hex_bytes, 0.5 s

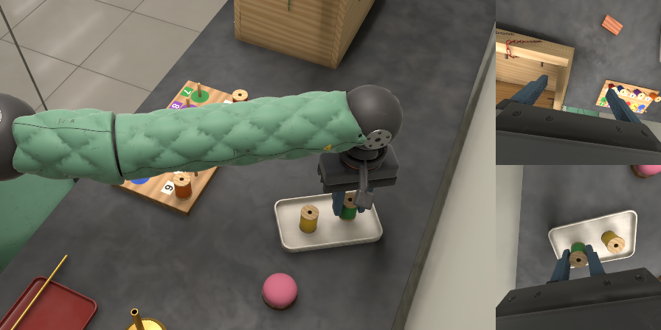R 165 783 547, 0 100 0, -99 0 -15, 29. L 134 584 930, 0 100 0, -43 0 -90, 110. Camera 833, 0 78 63, 100 0 0

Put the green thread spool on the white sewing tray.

7FC7FB8EA800800801D1A7FF80D7FC800800801000
